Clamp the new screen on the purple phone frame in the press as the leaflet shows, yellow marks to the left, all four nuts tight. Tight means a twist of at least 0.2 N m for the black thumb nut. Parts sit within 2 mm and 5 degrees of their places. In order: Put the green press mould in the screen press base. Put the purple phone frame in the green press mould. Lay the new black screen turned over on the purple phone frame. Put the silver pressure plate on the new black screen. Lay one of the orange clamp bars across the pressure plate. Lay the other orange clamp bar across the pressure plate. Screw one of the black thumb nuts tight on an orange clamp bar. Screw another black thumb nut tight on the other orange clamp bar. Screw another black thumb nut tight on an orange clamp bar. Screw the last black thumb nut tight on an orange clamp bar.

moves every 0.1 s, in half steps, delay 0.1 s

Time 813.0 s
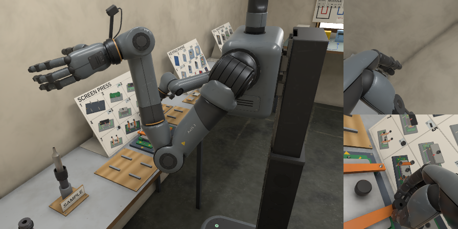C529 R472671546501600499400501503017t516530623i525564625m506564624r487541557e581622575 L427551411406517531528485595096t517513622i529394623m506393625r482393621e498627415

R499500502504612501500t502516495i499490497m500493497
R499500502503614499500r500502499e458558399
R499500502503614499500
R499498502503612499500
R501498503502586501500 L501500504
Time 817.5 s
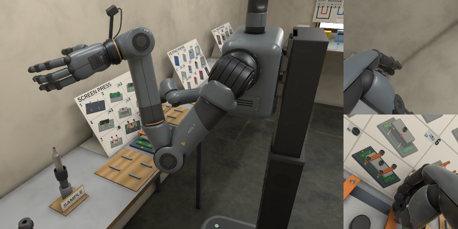C529 R471670545499600499416500553018t511530623i525562624m506565624r487542557e578632560 L427551411406517531528485595096t517513622i529394623m506393625r482393621e498627415

R504502506501420498500t500499500i500502500m500502500e520450577
R503500503498406499500t500499500m500502500
R502500501498408499500m500501500 L500500500
R501500498497444501500m500499500
R501498498497480501500
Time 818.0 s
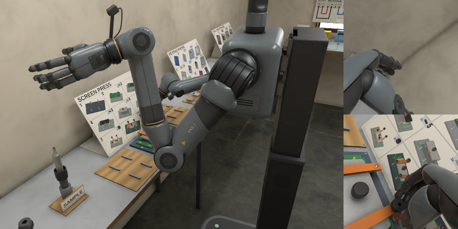C529 R471670546500600500401500486023t511528623i525567624m506567624r487541558e581619577 L427551412406517531528485595096t517513622i529394623m506393625r482393621e498627415

hold
R503498499500498500500
hold
Rt506503501i500501500m500498500r500499509
R501500498t506505500m500496500
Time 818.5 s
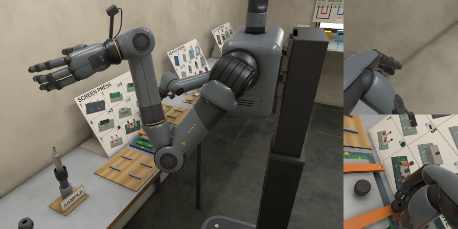C529 R472670546500600499402500481022t511527623i525566624m506566624r487541558e580617580 L427551411406517531528485595096t517513622i529394623m506393625r482393621e498627415

R501500496500498500500t505505500m500496500
Rt502502500m500500499
Rt502512497i500495499m500495498r500500499
Rt503522492i499490497m500490495r500500497
R499500497500504500500t504529488i499487496m500486494
R499500497500518500500r500500497
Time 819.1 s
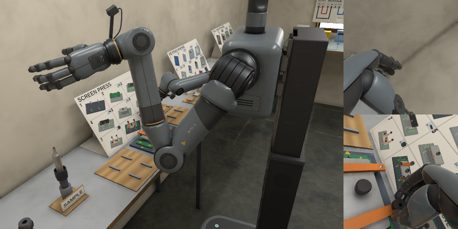C529 R472670546500600500402500481017t516531623i525565624m506564624r487540565e581617579 L427551411406517531528485595096t517513622i529394623m506393625r482393621e498627415

R499498497500534500500t504527489r500500497
R499498497500540500500m500486494r500500497
R498500499500542500500r500500497
R497500501500544500500
R497498501500544500500m500485494r500501497
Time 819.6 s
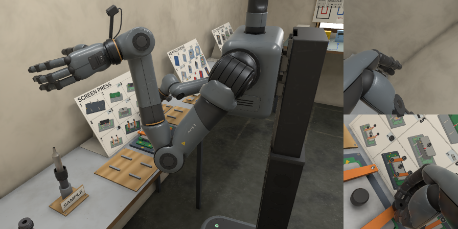C529 R472670545500600499400500509016t511531623i525563623m506565624r487540561e582624573 L427551411406517531528485595096t517513622i529394623m506393625r482393621e498627415

R497498501502544501500t511528490
R497500501502544501500
R500500500500544500500t513528489r500501499e484520467 L499500502
R500498500500540500500
R497498497500524500500 L499500497
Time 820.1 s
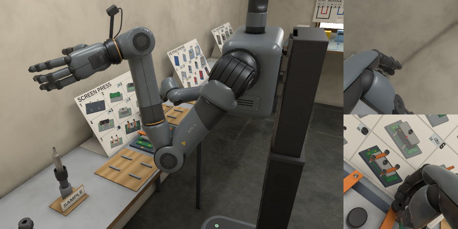C529 R471670546500600499412500548015t509532622i525564624m506563624r487541558e579631562 L427551411406517531528485595096t517513622i529394623m506393625r482393621e498627415

R498498495500510500500t514527489i499487496m500490495r500501499 L501500498
Rm500492496
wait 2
Rt507514496i499493498m500496499
R494496492t500499500i500499500m500499500
Ri500501500m500501500
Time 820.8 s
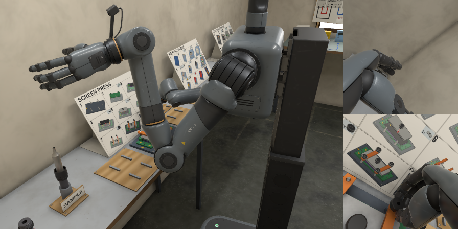C529 R472670547500600499418500558013t510533622i525565624m506560623r486543556e578632560 L427551412406517531528485595096t517513622i529394623m506393625r482393621e498627415

R496494494500496500500t501499500i500502500m500501499
R498484495500480500500t502500500i500503500m500502500
R498472493500464500500t502499500i500503500m500502500
R505466485498452499500t504495500i500504500m500505500r500499504
R517466474498448499500t505494501i500502500m500506501r500499505
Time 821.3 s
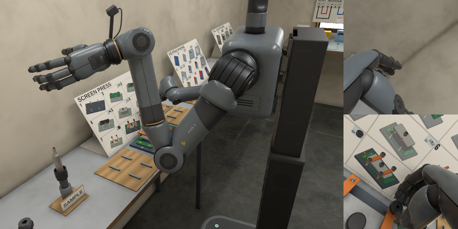C529 R471667545500600500411500545019t510530622i525568624m506563623r486543556e578631563 L427551411406517531528485595096t517513622i529394623m506393625r482393621e498627415

R537474447500456500500t505496501i500500501r500499505 L501498503
R552484421500466500500m500503501r500499505 L499498502
R559494408500470500500t502499500i500499500r500499505e530498500 L500500500
R560498404500470500500r500499504e526500498
R560500406498472499500e522504493
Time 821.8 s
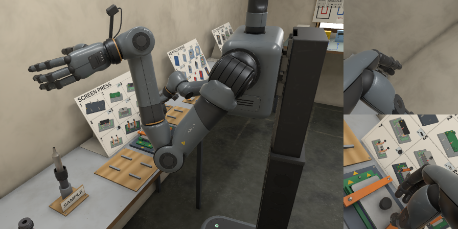C529 R482661529500600500400500508028t516524623i526570625m506569624r487541564e586627568 L427551411406517531528485595096t517513622i529394623m506393625r482393621e498627415

R558504410498472499500r500500501e517506489 L500500500
R551520420498476499500e517506487
R539538435500482500500
R524548462501488498500 L501500498
R508546488 L501500498
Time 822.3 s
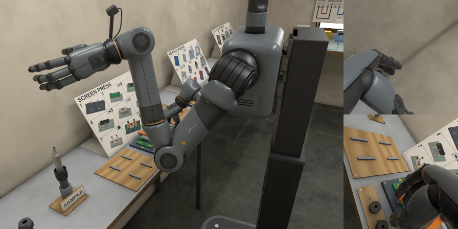C529 R497667505500600500401500484029t516524623i526569624m506569624r487540566e592629564 L427551411406517531528485595096t517513622i529394623m506393625r482393621e498627415

R500530500
hold
hold
hold
R493516489497500501500
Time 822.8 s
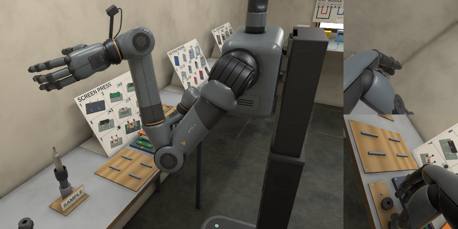C529 R497672505500600500401500483029t516524623i526569624m506569624r487540566e592629564 L427551411406517531528485595096t517513622i529394623m506393625r482393621e498627415

R488532479
R491538484
R496536492
R501522498
hold
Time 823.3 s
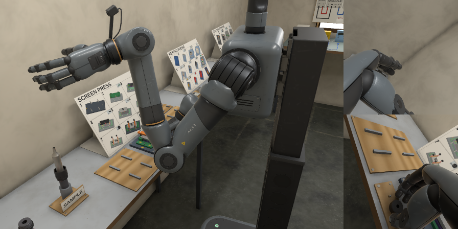C529 R495680501500600499401500483029t516524623i526569624m506569624r487540566e591632560 L427551411406517531528485595096t517513622i529394623m506393625r482393621e498627415

hold
R500500500
Rt500502500i500498500m500498500
Rt500504500i500496500m500496500
Ri500496500m500496500
Rt500504500i500496500m500496500
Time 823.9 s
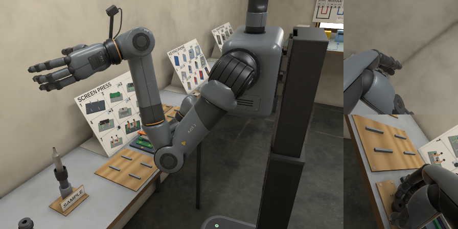C529 R495680501500600499401500483023t516527623i525566624m506566624r487540566e591632560 L427551411406517531528485595096t517513622i529394623m506393625r482393621e498627415

Ri500496500m500496500
Rt500498500i500501500m500495500
Rt501505499i500498499m500498499
Rt502517495i499493497m500495497r500500498
Rt502522493i499490497m500493496r500500497
Rt501516495i499492498m500494497
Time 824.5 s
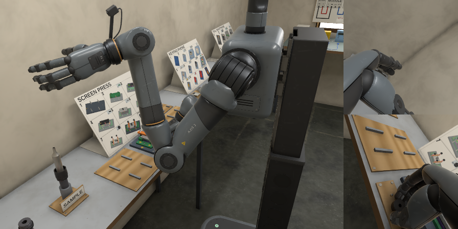C529 R495680501500600499401500483019t517528623i525564624m506563624r487540566e591632560 L427551411406517531528485595096t517513622i529394623m506393625r482393621e498627415

R500494500t502517495i499491498m500493497r500500497
R497470501i499490497m500492497r500500497
R494442506500496500500
R482426515500480500500r500500497
R473426523500462500500
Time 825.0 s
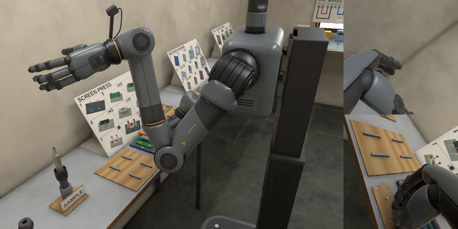C529 R494674502500600499402500482018t516530623i525564624m506563624r487540561e590631562 L427551411406517531528485595096t517513622i529394623m506393625r482393621e498627415

R476452521500436500500t503521493i499489496m500491496r500501497
R485482514500416500500t503523492i499487496m500489496
R488496511498408499500t504525491m500489495r500501498
R489500509498406499500i499487496r500501499
R489498509498406499500r500501499
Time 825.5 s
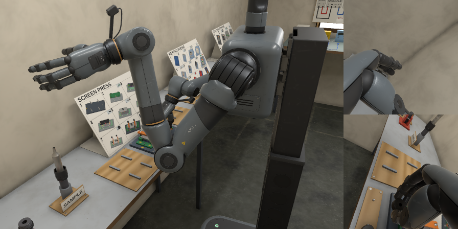C529 R490664506500600500439500421017t516530623i525564624m506563624r487542557e570610584 L427551411406517531528485595096t517513622i529394623m506393625r482393621e498627415

R489498509501406498500i499486495r500501499e415452507
R489498509500406500500
R489500507498406499500
R492500506499406497500
R492500506501406498500
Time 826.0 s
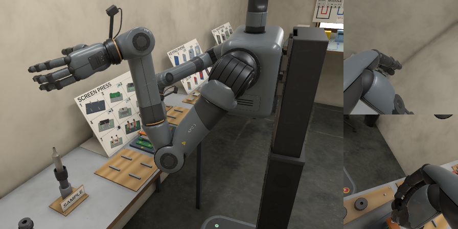C529 R487664509500600500515500401017t516530623i525564624m506563623r486543556e552602583 L427551411406517531528485595096t517513622i529394623m506393625r482393621e498627415

R492500506501406498500
R492500506501406498500
R491500508501406498500
R491500508500406500500
R492500506502408501500e442462455
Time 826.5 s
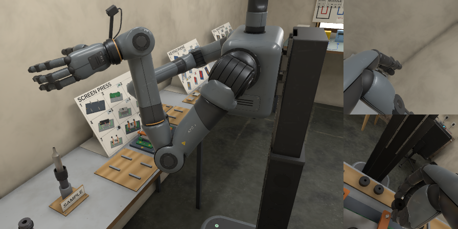C529 R485663511501600499586499450017t517530623i525564624m506562623r486543556e531599570 L427551411406517531528485595096t517513622i529394623m506393625r482393621e498627415

R492502506502414501500e438438460
R492510506502438501500e458456469
R494520504502462501500e481488476
R499518502500480500500t503521493i499487496m500492497
R501508503t502516495i499490497m500494498
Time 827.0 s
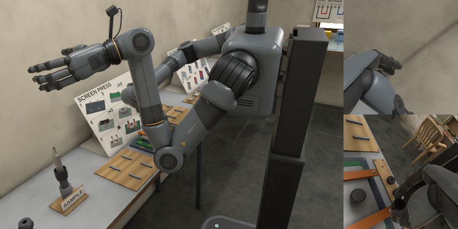C529 R483666512501600500599499514017t517530623i525564624m506562623r486543556e520590560 L427551411406517531528485595096t517513622i529394623m506393625r482393621e498627415

R501502503502498501500
R500500500502500501500
hold
hold
R498504499
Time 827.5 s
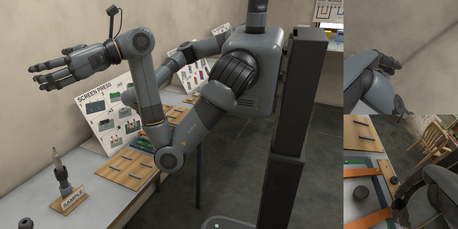C529 R483667512501600500599499517018t516530623i525564624m506563624r486543556e519590560 L427551411406517531528485595096t517513622i529394623m506393625r482393621e498627415

R496510499
R498514499
R501514498
R501508498
Rt502518494m500493497
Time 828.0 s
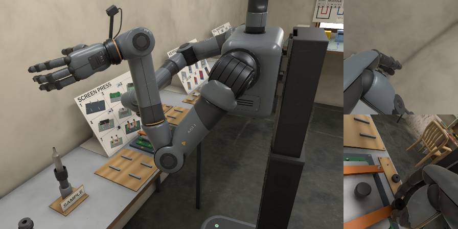C529 R483670512501600500599499517018t516530623i525564624m506563624r486543556e519591558 L427551411406517531528485595096t517513622i529394623m506393625r482393621e498627415

Rt502519494i499488496m500492497
Rt503521493i499487496m500491496
R500500500500504500500t503524492i499486496m500490496
R501500503500524500500t503524491i499485495
R503498503500550500500m500489496
R504500501499578502500t504524491i499486495
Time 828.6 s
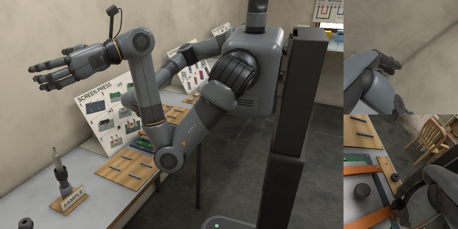C529 R483670512501600500600499509017t516530623i525564624m506563624r486543556e520592559 L427551411406517531528485595096t517513622i529394623m506393625r482393621e498627415

R504500501499600502500e542508557
R504498501498610499500
R502500501498612499500
R503500499500610500500e576506568
R503500499499610502500
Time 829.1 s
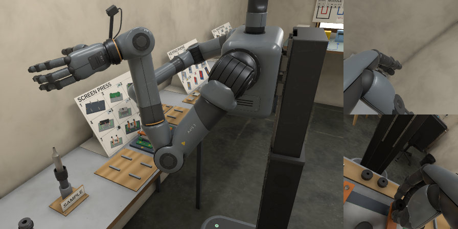C529 R483670512501600500568500426017t515530623i525563624m506563624r486543556e533595574 L427551411406517531528485595096t517513622i529394623m506393625r482393621e498627415

R502500501499612502500
R502500501499610502500t506525491m500489495
R499502502499602502500
R500500500499592502500
R502500501499588502500
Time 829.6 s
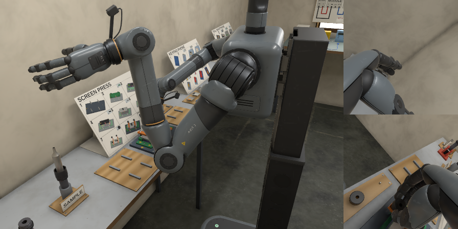C529 R483670512501600500471501404017t516530623i525563624m506563624r486543556e554595588 L427551411406517531528485595096t517513622i529394623m506393625r482393621e498627415

R503500499499592502500
R501500498499594502500
R500500500501600503500 L502498501
R501500498504608501500
R500500500502614501500
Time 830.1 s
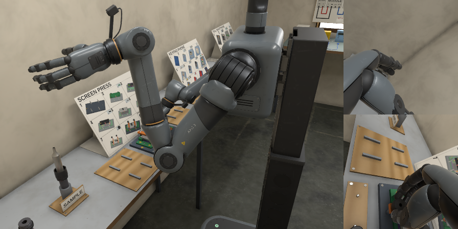C529 R483670512501600498407500462017t516530623i525564624m506563624r486543556e573615581 L427551411406517531528485595096t517513622i529394623m506393625r482393621e498627415

R500500500502614501500e503582393
R500500500504612499500
R500500500504600499500 L500500500
R500500500503560499500
R500500500503520499500
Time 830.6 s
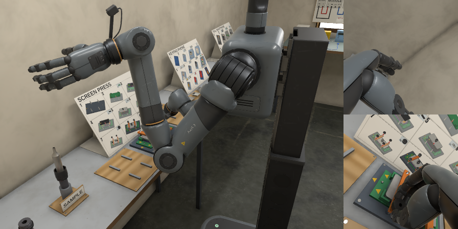C529 R483670512500600498420501561017t516530623i525564624m506563624r486543556e574636552 L427551411406517531528485595096t517513622i529394623m506393625r482393621e497627415

hold
R502498501502500501500
hold
hold
R500500500500498500500t503518494i499490497m500493497
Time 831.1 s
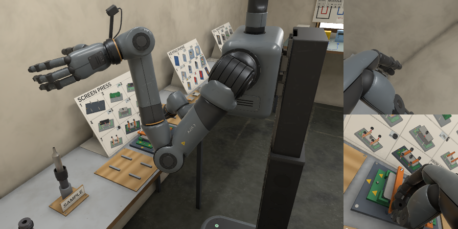C529 R482670512500600499426500568017t516530623i525564624m506563624r486543556e573637549 L427551411406517531528485595096t517513622i529394623m506393625r482393621e498627415

R499500502500494500500t501505499i500497499m500498499
R501498503500478500500t500499500i500501500m500501500
R500500500500458500500t500499500i500501500m500501500e510480550
R500500500500428500500t500499500i500502500m500502500
R502500501500402500500t500498500i500502500m500502500
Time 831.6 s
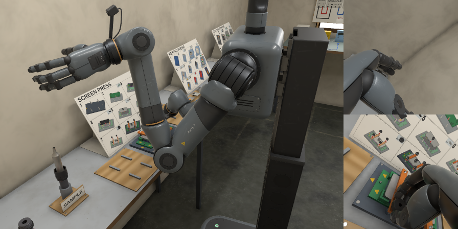C529 R482670512500600499412500548021t517527623i525565624m506565624r486543556e575632560 L427551411406517531528485595096t517513622i529394623m506393625r482393621e498627415

R502500501498390499500i500501500m500502500e505424609
R502500501498388499500
R502498501498388499500m500501500r500500501
R500498500498390499500m500501500r500499503
R499498502496398499500
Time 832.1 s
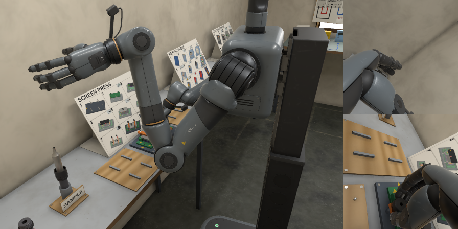C529 R483670512501600501410501457025t516526623i525567624m506567624r486543556e572614581 L427551411406517531528485595096t517513622i529394623m506393625r482393621e498627415

R499498504496406499500i500501500r500499504
R499498504498410499500m500501500r500499505
R499498502498412499500e428460488
R499496497499410497500
R501496498499400497500
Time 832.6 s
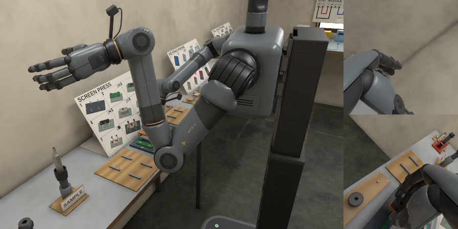C529 R483670512500600500486500401026t516526623i525568624m506568624r487541563e548592586 L427551411406517531528485595096t517513622i529394623m506393625r482393621e498627415

R501498498499390497500r500500501
R499498497499388497500r500499502
R499498497501388498500
R499498497501386498500e425492428
R499498497501388498500i500501500r500500501
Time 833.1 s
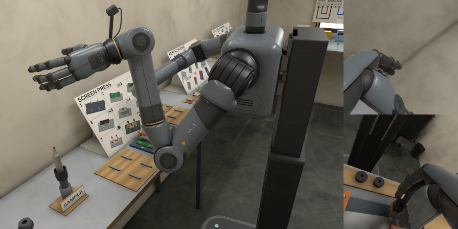C529 R483670512500600499571499429026t516526623i525568624m506568624r487540565e532593574 L427551411406517531528485595096t517513622i529394623m506393625r482393621e498627415

R501500498503388499500
R501500498502394501500r500500501e458486443
R501498498502434501500
R501498498503476499500
hold
